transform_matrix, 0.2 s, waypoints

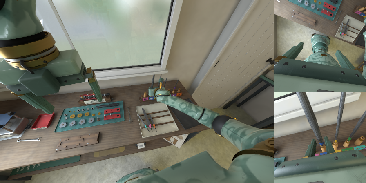R 608 -297 839, 85 -12 -51, -14 -99 0, 29. L 339 86 1156, 1 -1 -100, 0 -100 1, 110. Base. Camera 152 -24 1349, 65 -21 -73, -30 -95 0
right matrix: 0.504 -0.138 0.853 0.608 -0.073 -0.990 -0.117 -0.297 0.861 -0.003 -0.509 0.839; gripper: 0.029
left matrix: 1.000 0.005 0.007 0.339 0.005 -1.000 -0.008 0.086 0.007 0.008 -1.000 1.156; gripper: 0.110
base: 0.000 0.000 0.000

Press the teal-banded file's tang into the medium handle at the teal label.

right matrix: 0.553 -0.129 0.823 0.587 -0.064 -0.992 -0.112 -0.290 0.831 0.009 -0.557 0.837
